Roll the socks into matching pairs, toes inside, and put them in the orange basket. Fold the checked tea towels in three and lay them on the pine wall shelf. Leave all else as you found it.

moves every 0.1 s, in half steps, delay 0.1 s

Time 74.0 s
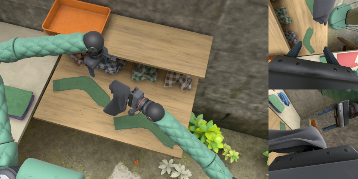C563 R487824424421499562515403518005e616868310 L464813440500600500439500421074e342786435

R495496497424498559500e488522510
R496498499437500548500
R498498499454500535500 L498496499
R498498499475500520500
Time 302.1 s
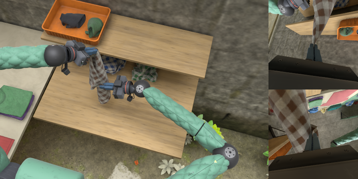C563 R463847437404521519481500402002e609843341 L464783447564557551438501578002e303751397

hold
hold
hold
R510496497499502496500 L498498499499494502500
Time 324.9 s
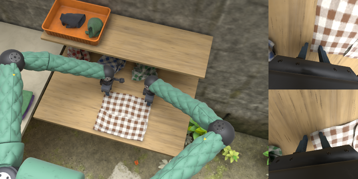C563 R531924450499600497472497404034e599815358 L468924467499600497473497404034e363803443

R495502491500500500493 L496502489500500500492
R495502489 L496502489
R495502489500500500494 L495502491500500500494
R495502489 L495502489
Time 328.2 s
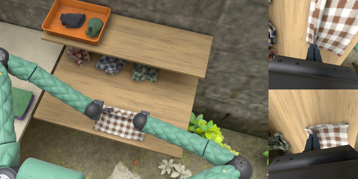C563 R521910413511592537474539412002e618837323 L459910430511592537474539412001e350793439

R490522461513500496500e497588457 L489520464513500496500
R488524462513500496500e495586456 L488524462513500496500e510554512
R489526464515500495500e493578456 L488526462515500495500e500580513
R491522469513500494500e493562464 L489524470513500496500e497576509
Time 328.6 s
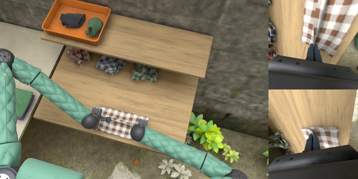C563 R520915404514587547476549416002e619856313 L457915421514587547475549417001e353800441

R493518477510500497500e493546471 L491520478510500497500
R496512487506500498500e497528482 L494512487
hold
hold
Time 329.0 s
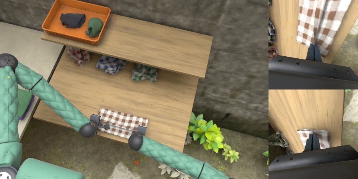C563 R518920400516583553477556420002e618866307 L456920416516583553476555420001e353811442

R498496499 L498498499
hold
R497496497
R495496489496500501500e496506501 L496496495498500501500
R492494481490500501500e496514499 L496494489494498502500
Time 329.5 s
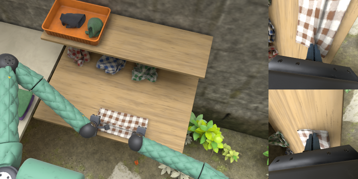C563 R518920399516583553477556420002e618866307 L456920416516584553476555420001e354811442

R489494478488500502500e494516502 L496492487492498502500
R490494480490500503500e494516500 L496494489492500502500
R494496487
R496496495498500501500
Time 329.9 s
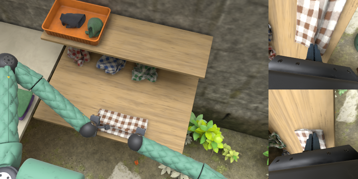C563 R517919395514587547476549416002e617869306 L455919414514586548476550417001e353810442

hold
hold
hold
R498496499
R498496499500500500510 L498496499500500500510
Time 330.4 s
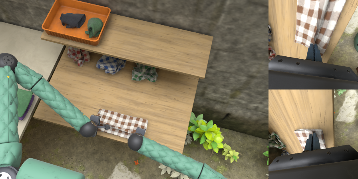C563 R517919395514587547476549416002e617869306 L455919414514586548476550417001e353810442

R498496499500500500509 L498496499500500500509
hold
L499498498
hold
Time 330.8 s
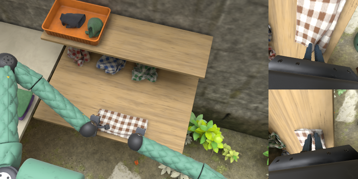C563 R517919395514587547476548416011e617869306 L455919414514587548476550417010e353809442

hold
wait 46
R495498489492498500500e496514499 L493498485494500502500
R492498480486496502500e493522496 L490498474487500504500
R492498475482494501500e495516497 L489496470481500506500
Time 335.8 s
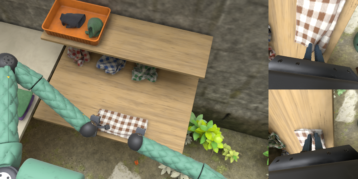C563 R516919394513588545476547415011e617870305 L455919413514587547475549416010e353809442

R493494477482492501500 L489494472481500506500
R491490478482488501500 L490490476481500506500
R492486480481484500500 L491486478481500506500
R492478480480480498500 L494478479480500504500
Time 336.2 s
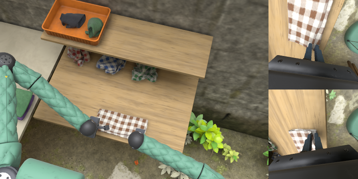C563 R515919390510594534481535408011e616870305 L453918408510593535474536411010e351807442

R492472481483480499500 L494474481482500503500
R494480487489488499500 L496482487489500504500
R496490495496496499500
hold
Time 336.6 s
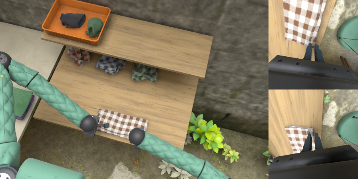C563 R514914386507597524493524403011e617867307 L452914404507597524473525407010e349804441

hold
R498498499
hold
R498496499500496500503 L498496501499496498503
R499494502498490499500 L497492505497488497500
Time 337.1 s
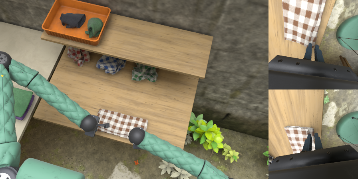C563 R514914386507597523493524403011e617867308 L453915404507597523473524407010e349803441

R500490508498482499504 L499490509495478497508
R500488513495472497500 L500490513493468496500
R500488515493468498505 L502490514492464494504e485512498
R500490515493466498500e503482516 L501490516492462494500e485510500
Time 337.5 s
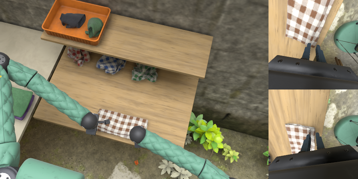C563 R514913388505597522506522403018e617866308 L453913406505598521487521403018e346805440

R502492514493466498505 L500490515492462494505e485512498
R502492514495466497500 L502492514492462494500e481518500
R500492515495468497505 L502494514491462492505e480518498
R502494514493468496500 L502496514491462492500
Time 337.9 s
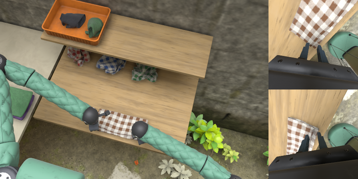C563 R515912391502598518527517405028e618862311 L453912409505598517512516402027e343807440

R503494516493466496505 L503496516492464494505
R503498516493466498500 L503498516492464494500
R503498516493466498504 L503498516492462494505
R503498516495466497500 L502498514492460494500
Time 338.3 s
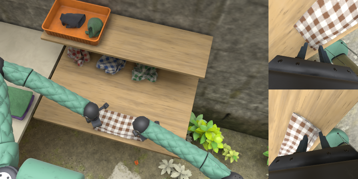C563 R516912395500599513552511416038e617861313 L454911413505599511542508410037e339810439

R503500516496466499504 L502500514493462496503e498514501
R503502516496468501500 L500504515491462499500
R503504516496468501504 L503506516491462499504
R503508518498466501500 L503510516493460498500
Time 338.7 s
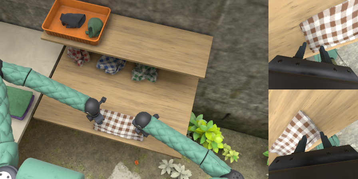C563 R517912398498600510570508429046e617859315 L455912416506600508563502423045e337813439

R501510518498466501504 L502510514493462498504
R503512518496466501500 L500512515493462498500e502518501
R503514516496466501504 L502516514491462499504
R503516518498468501500 L502518514491462499500
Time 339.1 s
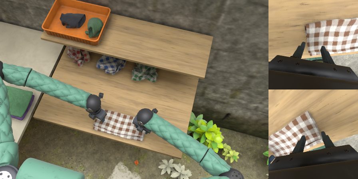C563 R518915402495600506587508450054e616859317 L456915420505600503584497447053e336817439

R501516516498470501500 L502518512493464498500
R502512512498478501500e493500519 L501510510495472497500
R500506506498486501500 L502506506498484499500
hold
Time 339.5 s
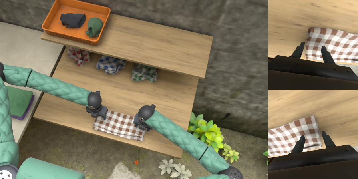C563 R519918406493600503594508468058e615859319 L457918423506600499594494467057e336821439

L499498498500498500503
hold
hold
hold
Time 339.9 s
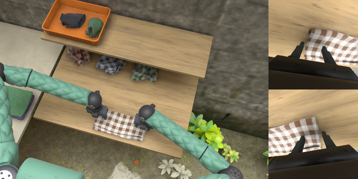C563 R519919406493600502596508472058e616859320 L457919423506600498596494473060e336822439

hold
R498506499 L498504499
R499512498 L499512498499502498500
R499516498501498498500 L499518498
R498514499 L499516498
R496508499
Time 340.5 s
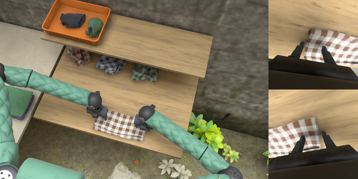C563 R519922406493600502596507472058e615860320 L457921423507600498596493472060e336823439

L498502499
L498498499
hold
hold
